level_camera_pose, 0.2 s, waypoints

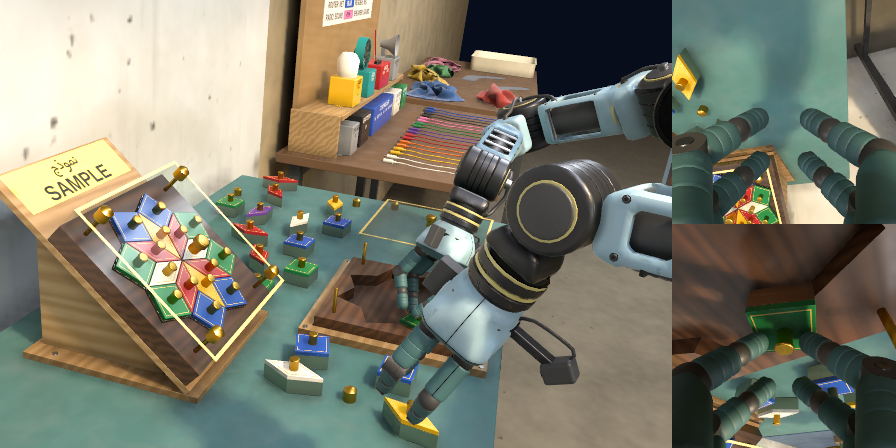R 170 462 894, -34 90 -28, 68 3 -73, 21, tips 19 -18 131, 19 18 131, -19 14 129, -19 -14 129. L 107 348 519, -35 91 23, -54 0 -84, 21, tips 19 19 131, 19 -19 131, -19 -19 131, -19 19 131. Base. Camera 522, 4 36 93, 99 -10 0
R543615474466590472568503427021t500500500i500500500m500500500r500500500 L527587380465591523446500416021t500500500i500500500m500500500r500500500 B500500500

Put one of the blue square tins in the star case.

R542607471467590470570502428021m500501500r500499500 L527587380464591523446500416021
